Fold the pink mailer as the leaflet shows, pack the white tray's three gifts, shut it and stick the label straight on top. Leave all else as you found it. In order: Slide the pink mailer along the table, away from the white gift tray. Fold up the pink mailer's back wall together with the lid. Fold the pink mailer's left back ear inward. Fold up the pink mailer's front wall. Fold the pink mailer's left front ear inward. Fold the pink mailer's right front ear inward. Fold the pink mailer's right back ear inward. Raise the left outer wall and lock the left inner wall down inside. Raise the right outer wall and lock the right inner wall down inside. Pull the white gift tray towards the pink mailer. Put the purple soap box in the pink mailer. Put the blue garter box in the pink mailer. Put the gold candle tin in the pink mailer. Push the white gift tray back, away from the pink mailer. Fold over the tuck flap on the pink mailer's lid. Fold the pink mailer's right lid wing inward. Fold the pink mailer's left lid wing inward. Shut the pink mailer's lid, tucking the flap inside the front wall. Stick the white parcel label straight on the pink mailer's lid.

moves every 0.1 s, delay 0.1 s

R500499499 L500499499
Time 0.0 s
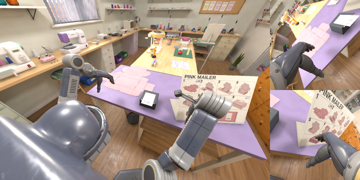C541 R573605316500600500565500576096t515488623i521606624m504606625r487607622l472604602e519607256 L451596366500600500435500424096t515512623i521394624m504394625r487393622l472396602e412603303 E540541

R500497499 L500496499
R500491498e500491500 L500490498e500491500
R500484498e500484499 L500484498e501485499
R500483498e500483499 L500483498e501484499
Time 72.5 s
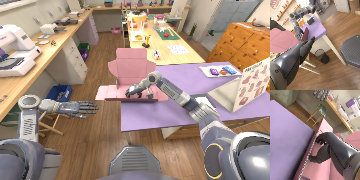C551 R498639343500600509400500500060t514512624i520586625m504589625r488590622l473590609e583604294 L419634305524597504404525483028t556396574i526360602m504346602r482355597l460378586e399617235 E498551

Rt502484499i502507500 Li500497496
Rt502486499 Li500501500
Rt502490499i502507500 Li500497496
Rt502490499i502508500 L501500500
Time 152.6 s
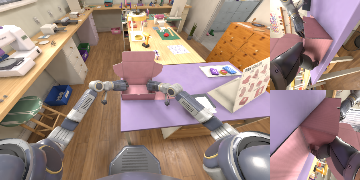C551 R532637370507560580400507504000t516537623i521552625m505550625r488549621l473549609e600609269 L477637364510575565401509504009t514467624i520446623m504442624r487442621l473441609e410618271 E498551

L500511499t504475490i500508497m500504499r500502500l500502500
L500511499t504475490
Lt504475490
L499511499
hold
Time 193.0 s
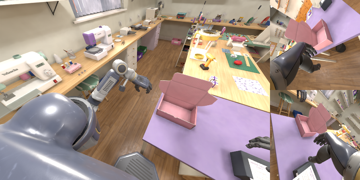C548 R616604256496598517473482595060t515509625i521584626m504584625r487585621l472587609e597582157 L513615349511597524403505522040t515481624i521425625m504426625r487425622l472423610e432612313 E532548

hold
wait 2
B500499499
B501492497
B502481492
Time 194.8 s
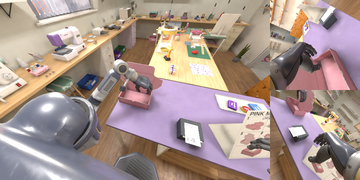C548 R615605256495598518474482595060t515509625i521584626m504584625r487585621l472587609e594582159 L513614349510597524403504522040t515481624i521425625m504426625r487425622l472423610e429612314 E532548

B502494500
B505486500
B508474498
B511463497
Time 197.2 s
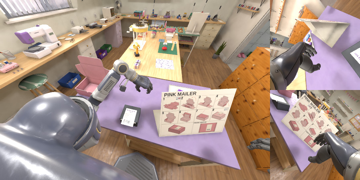C548 R616604256496598517473482595060t515509625i521584626m504584625r487585621l472587609e597582157 L514615349510597524403505522040t515481624i521425625m504426625r487425622l472423610e433612313 E532548

hold
hold
hold
L515506511503501499500t500499500i500501500m500501500r500502500l500502500
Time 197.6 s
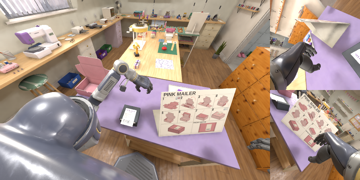C548 R616604256496598517473482595060t515509625i521584626m504584625r487585621l472587609e596582157 L514615349510597524403505522040t515481624i521425625m504426625r487425622l472423610e432612313 E532548

L531513522505502498500t500494500i500503500m500502500r500503500l500503500
L538516527506503497500t500499500i500501500m500501500
L538515527506503497500t500495499i500503499m500502499r500503500l500504500
L537515527506503497500t500498500i500503500m500503500l500502500
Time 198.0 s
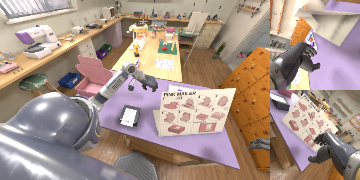C548 R616604256496598517473482595060t515509625i521584626m504584625r487585621l472587609e596582157 L527620358514594530404506526036t515478624i521427625m504428625r487428621l472426610e438611317 E532548

L536515526506503497500i500501500m500501500r500503500l500503500e521493513
L537515525507503497500t500494500i500503500m500502500e521493512
L538516523507502497500t500501500i501500500m501500500r500502500e524494510
L537516518506501497500t500497500i500503500m500502500e525496508
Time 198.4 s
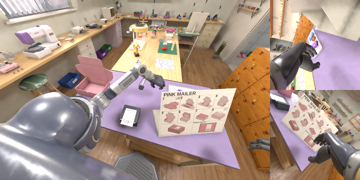C548 R616604256496598517473482595060t515509625i521584626m504584625r487585621l472587609e596582157 L544627370519591537405507531028t515473624i521430625m504430625r487431621l472429610e448608323 E532548

L535515514505501497500t500501500m500503500
L534516511504501498500t500497500i500501500m500501500
L535516510504500498500t500501500i500501500m500501500
L535517509504500498500t500496500i500502500m500501500
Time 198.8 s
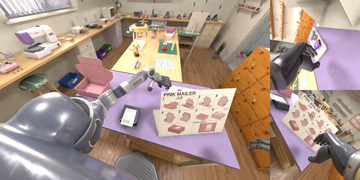C548 R616604256496598517473482595060t515509625i521584626m504584625r487585621l472587609e596582157 L560634376522588543406507532026t515473624i521432625m504432625r487432621l472429610e459606326 E532548

L533516508504500498500t500502500i500499500m500499500
L520509504t500501500i500500501m500501500
L506502501i500499500
Lm500501500
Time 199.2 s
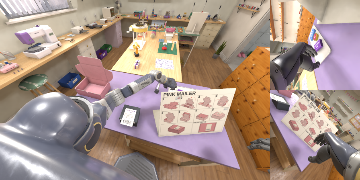C548 R616604255496598517473482595060t515509625i521584626m504584625r487585621l472587609e596582157 L571640379523586546406508533026t515473624i521432626m504433625r487432621l472429610e470604327 E532548

L498499500501500500500
hold
hold
hold
hold
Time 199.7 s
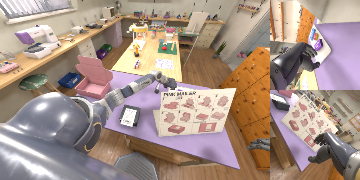C548 R616604256496598517473482595060t515509625i521584626m504584625r487585621l472587609e596582157 L571639379523585547406507533026t515473624i521432625m504433625r487432621l472429610e470604327 E532548

L498499499
L497499500
hold
hold
hold
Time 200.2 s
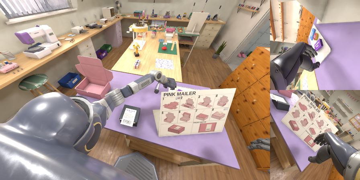C548 R616604256496598517473482595060t515509625i521584626m504584625r487585621l472587609e596582157 L571639379523585547406507533026t515473624i521432625m504433625r487432621l472429610e470604327 E532548

L511506503t500499500i500501500r500501500l500502500
L522513507t501493498i500504499m500502499r500502500l500503500
L525516508t500497500i500501500m500501500
L522515508t501489497i500505499m500503499
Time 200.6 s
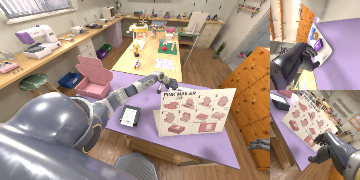C548 R616604256496598517473482595060t515509625i521584626m504584625r487585621l472587609e596582157 L577643381523586547406507533021t516470623i521435625m504434625r487433621l472432610e476603327 E532548

L516516505t501482494i499509497m500505498
L510517502t500501500i500501500m500501500
L504516501t500499500i500501500m500501500
L499514500t499514505i501494503m500497502
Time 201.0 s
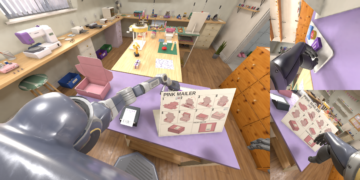C548 R616604255496598517473482595060t515509625i521584626m504584625r487585621l472587609e596582157 L584651383523586547406507533008t516461621i521439624m504437624r487434621l473432610e486599325 E532548

L493508501t499509503i500496501
L486506502i500494502
L483507503t500504501
L483507504t500504501i501499501
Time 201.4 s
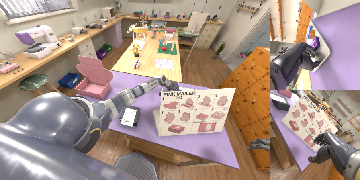C548 R616604256496598518473482595060t515509625i521584626m504584625r487585621l472587609e596582157 L582653385524585547406508533019t514468624i520434625m504435625r487434621l473432610e486601325 E532548

L486507502t501506501
L491507501t501507501
Lt501508501
Lt501508501i502500500
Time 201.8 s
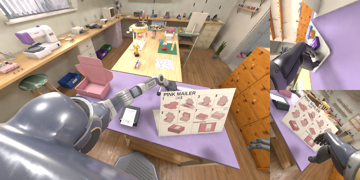C548 R616604256496598517473482595060t515509625i521584626m504584625r487585621l472587609e596582157 L579653385524585547406509533019t515468624i520434626m504435625r487434621l473432610e483602325 E532548

L493507500t501509501
L482507501499498502500e486504502
L470506502498497502500t500509502
L463506502497496502500t500509502
L463506501497496502500t500509502
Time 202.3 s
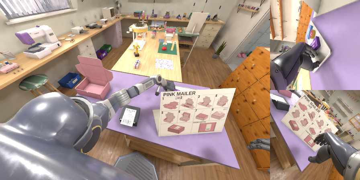C548 R616605256496598517473482595060t515509625i521584626m504584625r487585621l472587609e596582157 L573652386523585547405509531020t515470624i521435625m504435625r487434621l473432610e477604326 E532548

L463506499497496502500
L462506498497495502500t501509502
L462506497497495502500
L461505496497495502500i500497501
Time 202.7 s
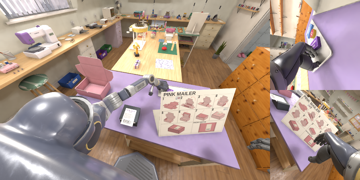C548 R616604256496598517473482595060t515509625i521584626m504584625r487585621l472587609e596582157 L559652386519587545403509524021t514471624i522436625m504435625r487434621l473432610e465610324 E532548

L460505495497495502500t502509501i500496501e472511488
L460505494497494501500
L460505494496494501500t503509501
L460505494496494501500i500496501
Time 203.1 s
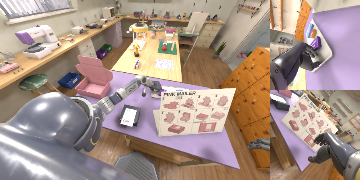C548 R616604256496598517473482595060t515509625i521584626m504584625r487585621l472587609e596582157 L543652385515588544402509516021t513471624i521436625m504435625r487434621l473432610e453615318 E532548

L462505494496495501500t504509501
L464505493496495501500
L465505493497495501500
L466505494497495501500t505508502
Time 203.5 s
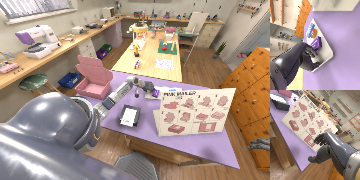C548 R616604256496598517473482595060t515509625i521584626m504584625r487585621l472587609e596582157 L528652382512590541401509508023t513472624i521434626m504435625r487434621l473432610e445620311 E532548

L467505494496495501500
L467505494496496501500t506508502
L467505493496496501500e488505484
L469502494496496501500t507513501i500496500m500497500r500497500l500496500
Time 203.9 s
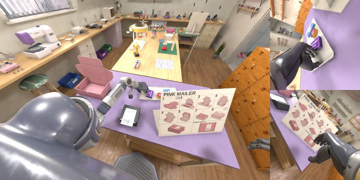C548 R616604256496598517473482595060t515509625i521584626m504584625r487585621l472587609e596582158 L515652380509592539400509501023t513471624i521433626m504435625r487434621l473432610e440623303 E532548

L482490496495497500500
L497476499493499500500t506514501m500496500r500496500
L509471500491503501500t499508500i500495500m500492500r500492500l500493500
L515475499489507503500t496498500i500497500m500495500r500495500l500495500
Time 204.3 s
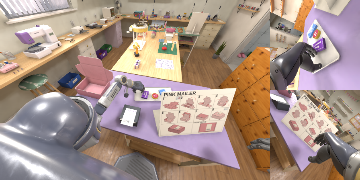C548 R616604256496598517473482595060t515509625i521584626m504584625r487585621l472587609e597582157 L508648378507594533400508497038t520483625i521429626m504431625r487431621l473429610e437622303 E532548

L517480499487509504500t495503499i500490499m500489500r500489500l500490499
L519482499486510505500t497498499i500497499m500496500r500496500l500496499
L520482499485510505500t499508500i500490500m500490500r500490500l500489500
L519484499486510504500t500512500i500488500m500487500r500487500l500489499
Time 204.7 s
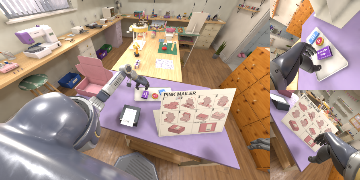C548 R616604256496598517473482595060t515509625i521584626m504584625r487585621l472587609e596582157 L515638377504599513400503509050t515486625i521421625m504421626r487421622l473419609e441610320 E532548

L512490499492506502500
L503496499l500496498
L498499499500500500500i500498500
hold
